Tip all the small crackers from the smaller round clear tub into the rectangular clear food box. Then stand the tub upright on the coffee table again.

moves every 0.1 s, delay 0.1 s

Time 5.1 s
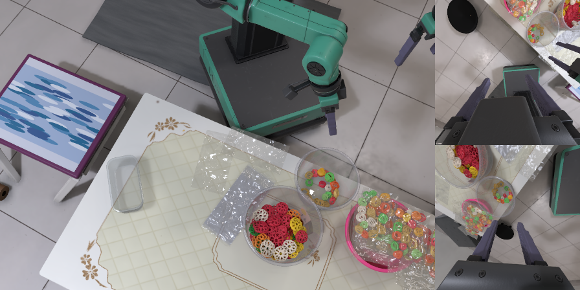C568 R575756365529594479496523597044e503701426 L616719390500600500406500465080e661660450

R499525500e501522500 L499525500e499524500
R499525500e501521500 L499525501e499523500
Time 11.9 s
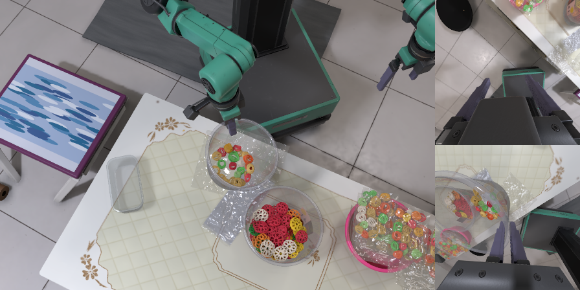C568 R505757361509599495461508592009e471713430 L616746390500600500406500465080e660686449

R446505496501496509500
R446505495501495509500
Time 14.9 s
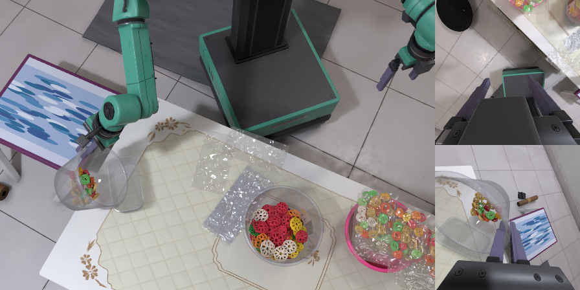C568 R413777353439578484440469574009e459700429 L616746390500600500406500465080e660686449

R496499501497497512500
R504495503497498511500
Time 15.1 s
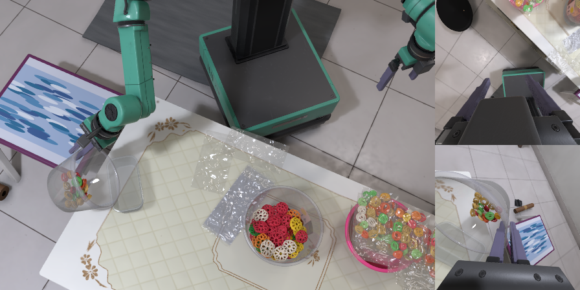C568 R410778353433571480441465572009e460701430 L616746390500600500406500465080e660686449

R508493502496499511500
R510494503496500512500
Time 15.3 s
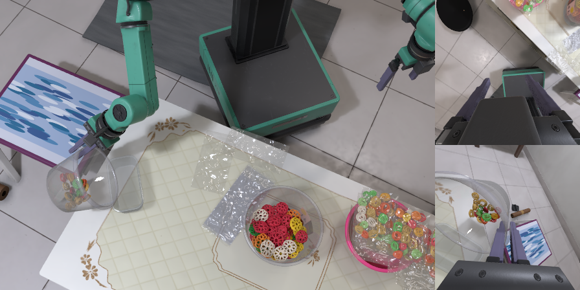C568 R412776353427565478443461573009e461702431 L616746390500600500406500465080e660686449

R510494503497500511500
R510494503498500510500
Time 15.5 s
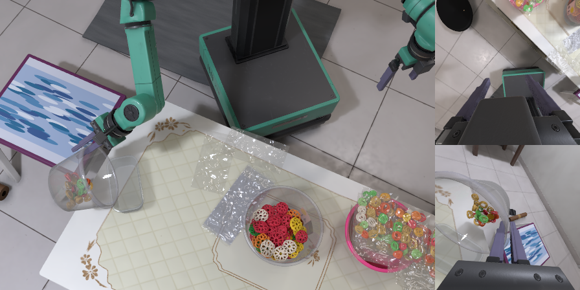C568 R414775353421556476448457574009e462704431 L616746390500600500406500465080e660686449

R510495502497500510500
R509495502497500510500
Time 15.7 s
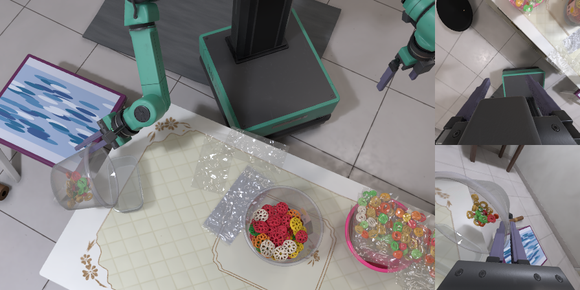C568 R416774354418551476450455574009e463706431 L616746390500600500406500465080e660686449

R509495503497500509500
R510495503497499509500
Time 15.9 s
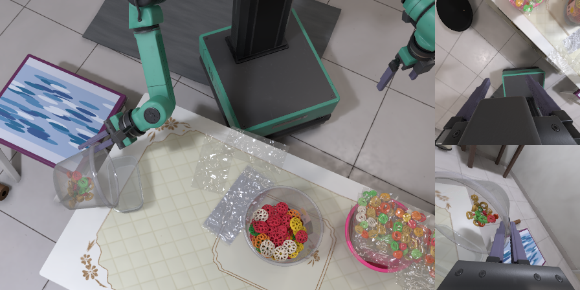C568 R418774354414545475454453575009e465708430 L616746390500600500406500465080e660686449

R510495503498499510500
R509495504498500510500
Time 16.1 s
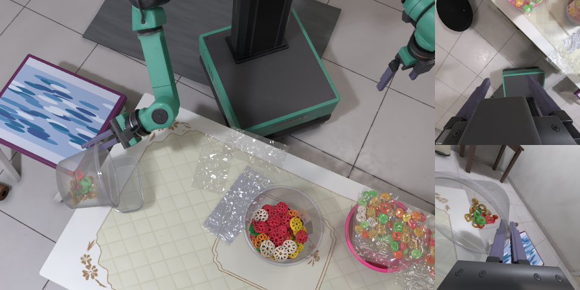C568 R420773355411538473456451576009e466709430 L616746390500600500406500465080e660686449

R510495503497500510500
R510496503497500509500
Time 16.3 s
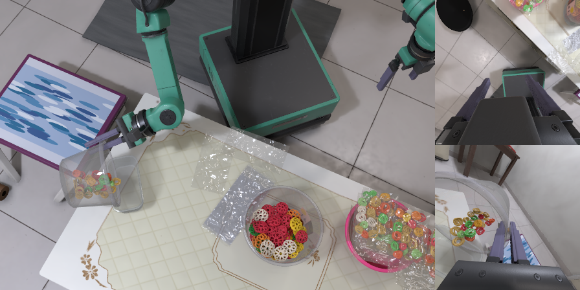C568 R422772355409531473460449576009e469711429 L616746390500600500406500465080e660686449

R510496504497500509500
R510497504498500510500
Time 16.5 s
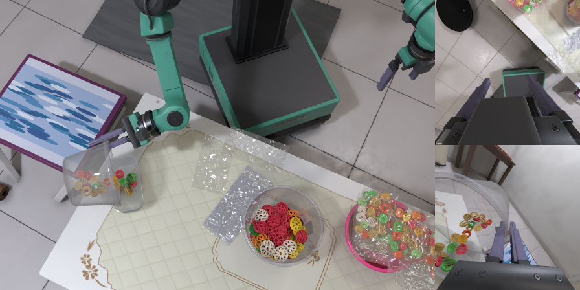C568 R424771355407524472464448578009e471713429 L616746390500600500406500465080e660686449

R511497503498500510500
R511497503497500509500
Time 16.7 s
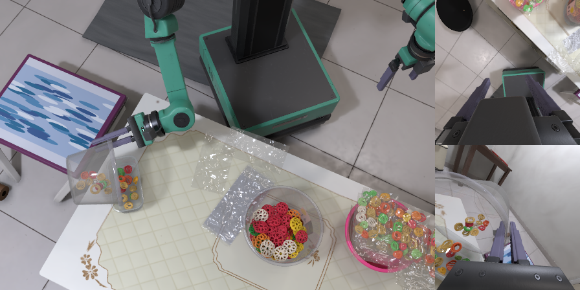C568 R426771356405516472468447578009e474715428 L616746390500600500406500465080e660686449

R510497503497500509500
R510498504497500510500
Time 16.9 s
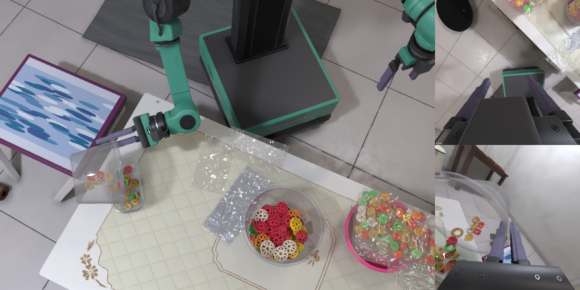C568 R429770357404507472472446580009e476717426 L616746390500600500406500465080e660686449

R511499504497500510500
R511499503498500509500
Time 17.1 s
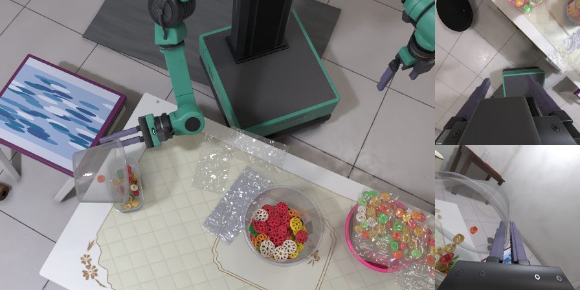C568 R432770357404499472477446581009e480719425 L616746390500600500406500465080e660686449

R509499503498500508500
R507499503498500506500
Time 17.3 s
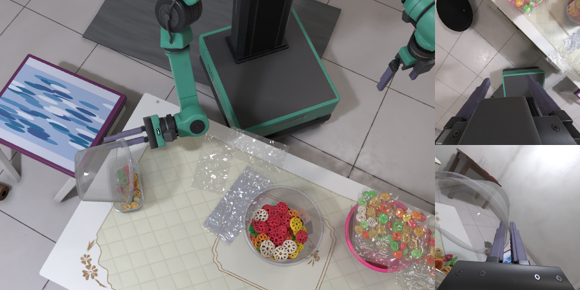C568 R434770358404493472480445581009e484721423 L616746390500600500406500465080e660686449

R504499502499500503500
hold
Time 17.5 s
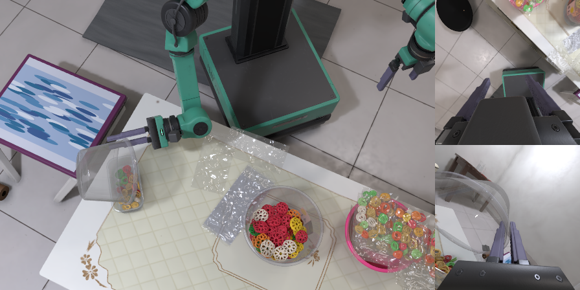C568 R435770358405490472481445582009e486722422 L616746390500600500406500465080e660686449

hold
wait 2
R499499500
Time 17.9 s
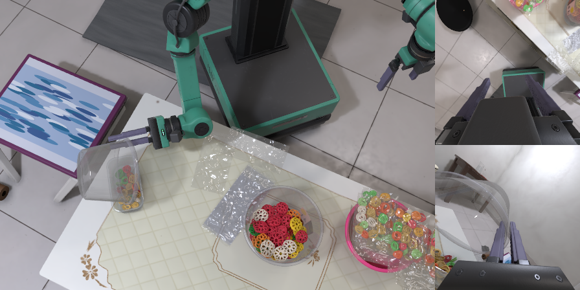C568 R435770358405490472481445582009e486722422 L616746390500600500406500465080e660686449

hold
hold
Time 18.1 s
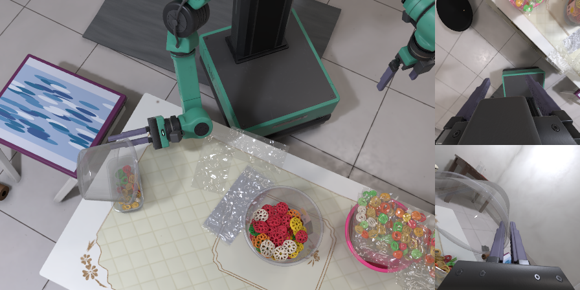C568 R435770358405490472481445582009e486722422 L616746390500600500406500465080e660686449

R500499501
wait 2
R497498501500500498500
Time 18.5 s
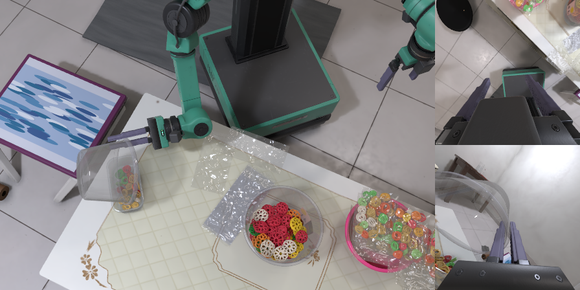C568 R435770358405490472481445582009e486722422 L616746390500600500406500465080e660686449

R493498501501500495500
R489499501502500492500
